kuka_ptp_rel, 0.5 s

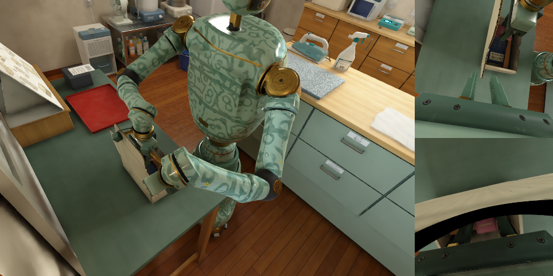R joints 66 11 -71 96 100 -128 121, 450 -8 92, 9 -1 -100, -1 -100 1, 43. L joints 55 32 -28 96 127 -134 2, 506 176 198, -2 -49 -87, -100 3 1, 26. Torso joints 325. Base. Camera 712 505 785, -54 -45 -71, -73 68 12

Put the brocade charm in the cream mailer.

R: PTP_REL {A1 -6.17, A2 -0.42, A3 -0.23, A4 -3.71, A5 -10.52, A6 6.49, A7 -7.43}
R: GRIP(37.3)
